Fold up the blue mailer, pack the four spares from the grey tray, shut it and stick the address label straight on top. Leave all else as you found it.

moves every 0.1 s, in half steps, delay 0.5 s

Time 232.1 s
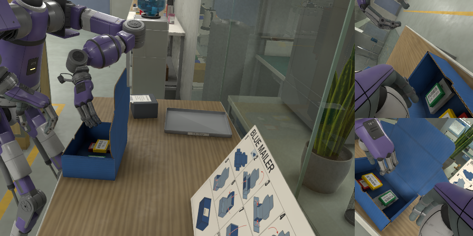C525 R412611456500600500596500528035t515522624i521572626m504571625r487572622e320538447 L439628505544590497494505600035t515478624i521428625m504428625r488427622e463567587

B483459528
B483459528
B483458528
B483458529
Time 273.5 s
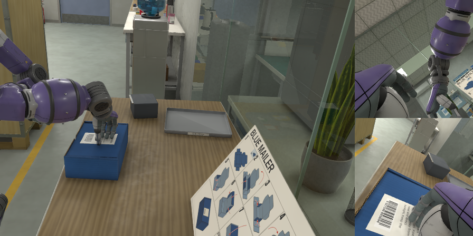C525 R450636492492600502515499599029t515524624i521569625m505567624r488570621e393580425 L406619497593536499464593513059t514490624i521416625m504416625r488415621e361617575

R501526487m501499500
R500522500
R500510500
R499494496m499502501
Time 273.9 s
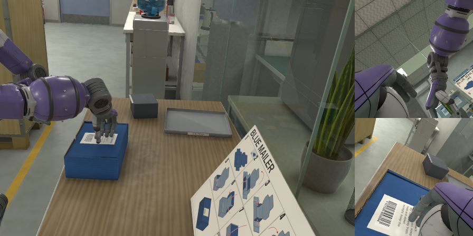C525 R450634489492600501516500599031t515524624i521569625m504570626r488570621e393578423 L406619497593536499464592513059t514490624i521416625m504416625r488415621e361617575

R495480497m499503501
R475476499
R450482500
R437500499m500499500
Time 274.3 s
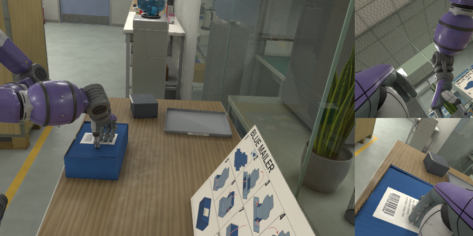C525 R450636487492600502516499599029t515524624i521569625m505567624r488570621e392579422 L406619497593536499464592513059t514490624i521416625m504416625r488415621e361617575

R439512498
R460526499
R484530501
R498524501
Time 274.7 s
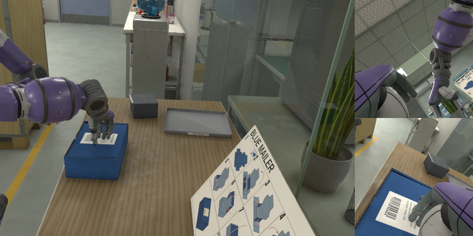C525 R446633486492600501516500599031t515524624i521569625m504570625r488570621e392578419 L406619497593536499464592513059t514490624i521416625m504416625r488415621e361617575

R502510499m500501501
R501492498m500503502e504488499
R501472496t500497500i500503500m500506502r500503500e504478493
R496452487t500492500i500509500m500512501r500509500
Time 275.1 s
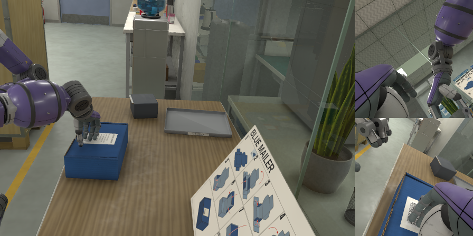C525 R436636486492600501516500599030t515524624i521569625m504569625r488570621e387579411 L406619497593536499464592513059t514490624i521416625m504416625r488415621e361617575

R490440472t500487500i500514500m500514500r500514500
R482438445t500488500i500512500r500512500
R476442424
R474450416
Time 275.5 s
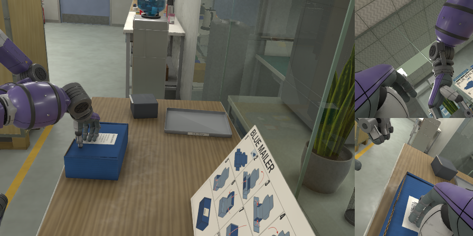C525 R436636486492600501516500599030t515524624i521569625m504569625r488570621e387580411 L406619497593536499464592513059t514490624i521416625m504416625r488415621e361617575

R477458425
R482470445e471478464
R490482465
R496492485
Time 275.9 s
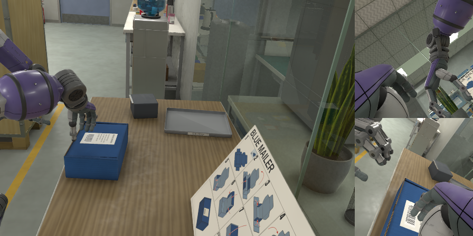C525 R434624478492600501516500599057t515511625i521583625m504583626r488584621e385574405 L406619497593536499464592513059t514490624i521416625m504416625r488415621e361617575

hold
hold
hold
hold
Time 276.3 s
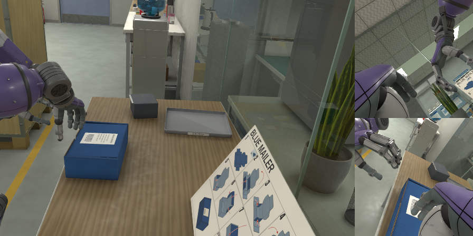C525 R429616464492600501516500599060t515509625i521584625m504584626r488585621e376570394 L406619497593536499464592513059t514490624i521416625m504416625r488415621e361617575

hold
hold
hold
hold
